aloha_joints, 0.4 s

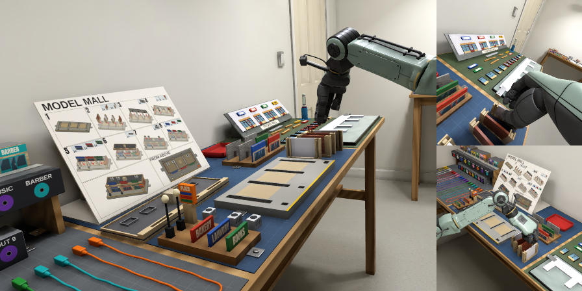R joints 42 9 105 -24 -81 58, 453 -426 113, 25 -6 -97, -15 -99 2, 14, tips 20 40 149, 31 72 150, 8 72 150, -13 49 80. Torso joints 756. Base. Camera 523 670 281, 24 -95 -21, -97 -23 -10
[0.740, 0.159, 1.835, -0.418, -1.418, 1.010, 0.12, 0.020, 0.040, 0.149, 0.031, 0.072, 0.150, 0.008, 0.072, 0.150, -0.013, 0.049, 0.080, 0.756, 0.000, 0.000, 0.000]

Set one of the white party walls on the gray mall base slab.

[0.762, 0.162, 1.773, -0.459, -1.382, 1.091, 0.12, 0.020, 0.039, 0.148, 0.031, 0.072, 0.150, 0.008, 0.073, 0.150, -0.013, 0.049, 0.080, 0.756, 0.000, 0.000, 0.000]
